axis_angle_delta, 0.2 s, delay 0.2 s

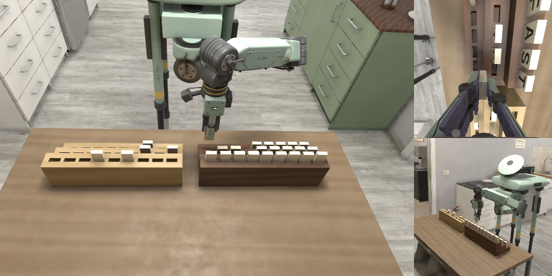R 565 54 149, 0 -1 -100, 100 0 0, 11. Base. Camera 1135 -19 742, -67 8 -74, 4 100 7

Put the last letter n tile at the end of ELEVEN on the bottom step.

position: -1.8 9.3 -3.3; rotation: 0.96 0.23 0.18 0.3; gripper: 0.0
base: 0.0 0.0 0.0
